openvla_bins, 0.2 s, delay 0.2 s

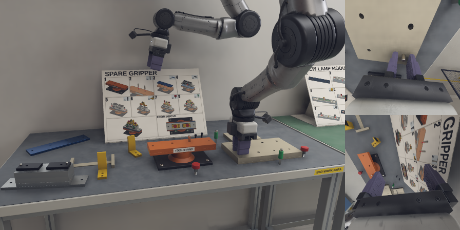R -72 -191 1000, -22 95 23, -21 -28 94, 94. L 228 113 862, 0 96 28, 23 27 -93, 24. Base. Camera 392, 0 -96 -28

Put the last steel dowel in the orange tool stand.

128 128 128 128 128 128 255 128 128 128 128 128 128 0 128 128 128
